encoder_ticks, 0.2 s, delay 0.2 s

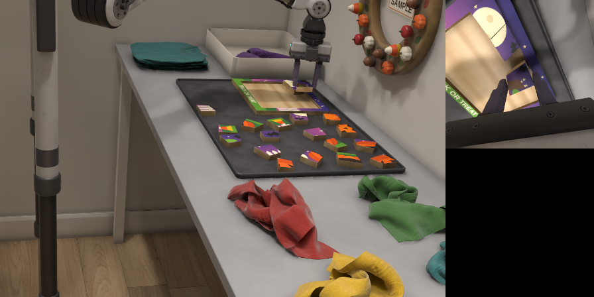R joints -49 101 111 68 72 75 -89, 847 186 63, 0 0 -100, 96 -29 0, 45. Torso joints 593. Base. Camera 53 -1532 663, 29 87 -41, 96 -27 11
1494,3192,3306,2825,2869,2906,1039,45,593,0,0,2048

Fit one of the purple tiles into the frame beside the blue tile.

1503,3182,3317,2788,2868,2908,1003,35,593,0,0,2048
